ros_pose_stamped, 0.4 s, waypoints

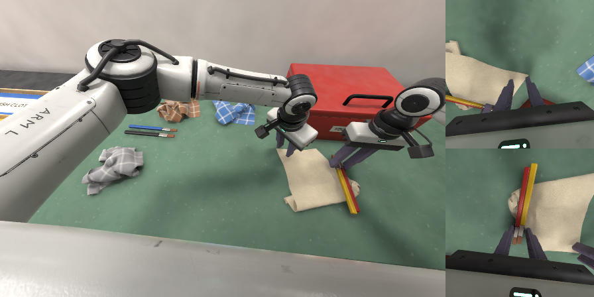R 438 -352 821, 1 0 -100, 2 100 0, 34. L 476 -175 829, 19 -24 -95, 78 63 0, 33. Base. Head 6 54. Camera 142 7 1268, 58 6 -81, 10 -99 0
right_pose: {position: {x: 0.4384, y: -0.3520, z: 0.8207}, orientation: {x: 0.010, y: 1.000, z: 0.002, w: 0.003}}
right_gripper: {position: 0.0342}
left_pose: {position: {x: 0.4757, y: -0.1750, z: 0.8293}, orientation: {x: 0.424, y: 0.892, z: -0.067, w: 0.140}}
left_gripper: {position: 0.0331}
base: {forward: 0.0000, left: 0.0000, turn_left: 0.000}
head: {pan: 0.101, tilt: 0.949}

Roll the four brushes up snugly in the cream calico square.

right_pose: {position: {x: 0.4383, y: -0.3521, z: 0.8204}, orientation: {x: 0.010, y: 1.000, z: 0.002, w: 0.003}}
left_pose: {position: {x: 0.4762, y: -0.1754, z: 0.8154}, orientation: {x: 0.424, y: 0.892, z: -0.067, w: 0.141}}
base: {forward: 0.0000, left: -0.0001, turn_left: 0.000}
